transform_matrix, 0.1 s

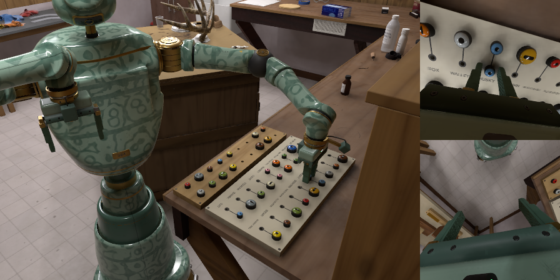R 324 -126 236, 0 0 -100, 0 100 0, 110. L 518 505 13, 0 -1 -100, 41 -91 1, 31. Base. Camera 1139 -138 699, -76 36 -54, 45 89 -3
right matrix: -1.000 0.000 -0.001 0.324 0.000 1.000 0.000 -0.126 0.001 0.000 -1.000 0.236; gripper: 0.110
left matrix: 0.914 0.406 -0.001 0.518 0.406 -0.914 -0.010 0.505 -0.005 0.009 -1.000 0.013; gripper: 0.031
base: 0.000 0.000 0.000

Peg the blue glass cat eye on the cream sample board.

left matrix: 0.921 0.389 0.004 0.517 0.389 -0.921 -0.017 0.505 -0.003 0.017 -1.000 0.021
